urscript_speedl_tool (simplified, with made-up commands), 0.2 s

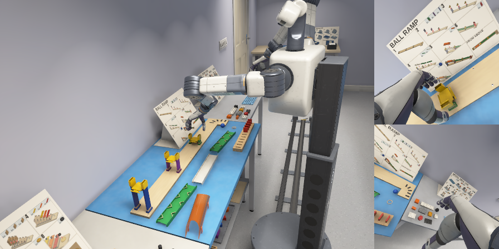R 440 509 1810, 0 100 0, -81 0 58, 96, tips 15 -12 123, 21 106 124, 4 106 125, -13 107 122, -28 104 102. L -5 725 1507, 1 100 1, 91 -1 -42, 76, tips 15 -2 124, 20 -93 125, 4 -93 125, -12 -94 122, -28 -95 107. Base. Camera 842, -4 42 91, 100 9 0

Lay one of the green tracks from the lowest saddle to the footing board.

right: speedl(in_tool([0.000, 0.000, 0.000, 0.00, 0.00, 0.00]), a=5)
right: rq_move(0)
right: set_thumb([0.000, 0.000, 0.000])
right: set_index([0.000, 0.000, 0.000])
right: set_middle([0.000, 0.000, 0.000])
right: set_ring([0.000, 0.000, 0.000])
right: set_little([0.000, 0.000, 0.000])
left: speedl(in_tool([0.099, 0.188, 0.023, 0.02, 0.15, 0.22]), a=5)
left: rq_move(69)
left: set_thumb([0.000, -0.020, -0.002])
left: set_index([0.000, 0.006, 0.001])
left: set_middle([0.000, 0.008, -0.001])
left: set_ring([0.000, 0.020, 0.001])
left: set_little([0.000, 0.016, 0.006])
set_base([0.000, 0.000, 0.00])
